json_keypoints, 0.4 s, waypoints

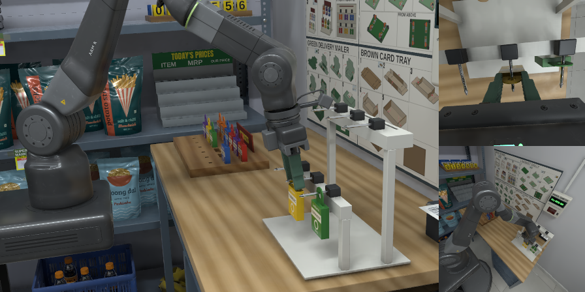R 540 -283 145, 17 -1 -99, -1 -100 0, 31. Base. Camera 200 -1248 504, 19 95 -27, 98 -21 -6
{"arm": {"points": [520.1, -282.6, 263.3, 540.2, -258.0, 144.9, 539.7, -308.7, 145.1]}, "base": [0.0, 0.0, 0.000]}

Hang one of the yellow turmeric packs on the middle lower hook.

{"arm": {"points": [537.3, -283.3, 257.9, 557.7, -263.6, 139.6, 557.3, -304.5, 139.7]}}
